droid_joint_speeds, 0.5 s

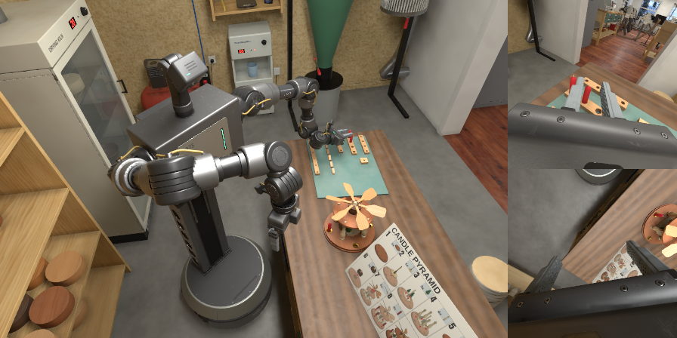R joints 124 4 -110 89 -73 34 159, 520 -44 422, 0 0 -100, -26 97 0, 110. L joints 10 78 -94 85 60 -75 -68, 240 814 109, 27 94 -23, 96 -27 1, 28. Torso joints 836. Base. Camera 867 -446 1219, -53 47 -71, 72 69 -8

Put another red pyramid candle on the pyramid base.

[0.00, 0.00, 0.00, 0.00, 0.00, 0.00, 0.00, 0.00, -0.02, -0.03, 0.02, -0.04, -0.05, 0.01, 0.06, 0.74, 0.000, 0.000, 0.000, 0.000]
